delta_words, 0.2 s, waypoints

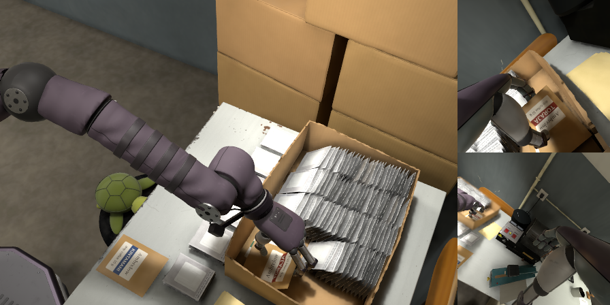R -374 473 228, 0 100 0, 87 0 -49, 114, tips 15 -24 137, 21 109 141, 4 109 141, -13 110 136, -28 111 118. L 100 898 411, 9 100 -2, -85 8 53, 62, tips 15 -4 140, 24 -81 141, 6 -80 140, -9 -32 70, -22 -31 63. Camera 951, -1 79 61, 100 1 0

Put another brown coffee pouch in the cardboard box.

R right 0 tipaway 0 L right 1 near 2t500500500i500500500m500500500r500500500l500500499
